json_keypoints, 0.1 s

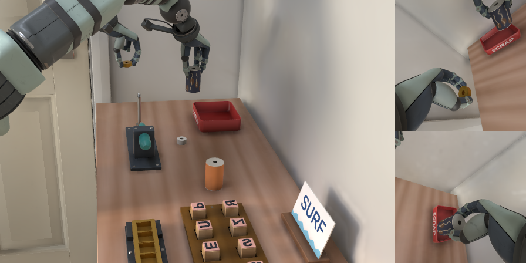R 616 36 977, 0 -1 -100, 92 39 -1, 30, tips 13 18 104, 20 60 106, 5 61 105, -8 36 47. L 524 227 959, 0 0 -100, -100 -8 0, 23, tips 13 -21 105, 20 -55 105, 5 -57 105, -9 -36 47. Base. Camera -70 -1038 1415, 50 75 -43, 84 -54 3
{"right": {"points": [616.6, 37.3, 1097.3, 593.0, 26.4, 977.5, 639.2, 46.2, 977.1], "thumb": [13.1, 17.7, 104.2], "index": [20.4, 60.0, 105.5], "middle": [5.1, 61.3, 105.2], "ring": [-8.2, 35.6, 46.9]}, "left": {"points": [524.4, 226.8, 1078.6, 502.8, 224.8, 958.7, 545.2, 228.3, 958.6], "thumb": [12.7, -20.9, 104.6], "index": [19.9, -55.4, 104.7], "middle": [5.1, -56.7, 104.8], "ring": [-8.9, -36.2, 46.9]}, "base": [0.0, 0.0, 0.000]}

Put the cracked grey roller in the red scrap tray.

{"right": {"points": [656.7, 29.7, 1069.8, 641.2, 22.0, 949.8, 674.0, 35.4, 949.9], "thumb": [14.2, 36.9, 99.1], "index": [19.1, 50.0, 103.4], "middle": [4.9, 51.0, 102.1], "ring": [-8.2, 35.2, 47.3]}, "left": {"points": [524.5, 226.9, 1078.7, 510.4, 225.5, 958.8, 537.6, 227.7, 958.7], "thumb": [13.6, -35.4, 101.1], "index": [19.2, -50.3, 103.2], "middle": [5.2, -48.2, 101.5]}, "base": [-0.1, -0.1, 0.000]}
